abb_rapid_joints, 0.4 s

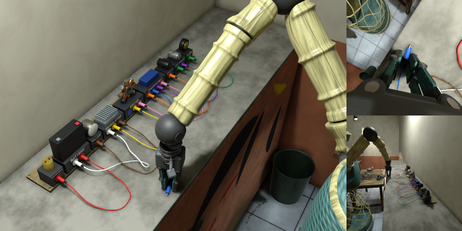R joints 140 24 37 122 -56 -50 -35, 600 -86 1044, 0 0 -100, 99 15 0, 21. Torso joints 668. Base. Camera 286 649 2053, 28 -68 -67, -92 -39 0
MoveAbsJ [140.3,23.7,37.1,121.9,-56.2,-49.8,-35.4], vmax, fine, tool0;
g_MoveTo 21.0;
Set_torso [668.4];
Set_base [0.0,0.0,0.0];

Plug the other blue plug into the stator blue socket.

MoveAbsJ [139.5,23.5,36.8,122.0,-56.9,-49.1,-34.7], vmax, fine, tool0;
g_MoveTo 11.0;
